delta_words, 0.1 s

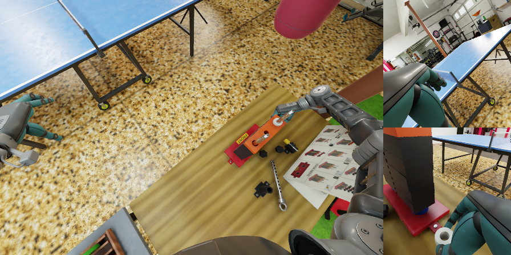R 457 706 307, -17 87 -47, -94 0 34, 16, tips 15 25 124, 15 68 125, 7 44 65, -10 42 57. L -417 385 182, -9 92 38, 24 39 -89, 96, tips 15 12 123, 21 -106 124, 4 -106 125, -13 -107 122. Base. Head -15 68. Camera 752, 0 93 37, 100 0 0

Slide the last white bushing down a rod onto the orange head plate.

R right 1 up 48 tipaway 0 close 15t501514497i502485496m500501498r500501499 L right 0
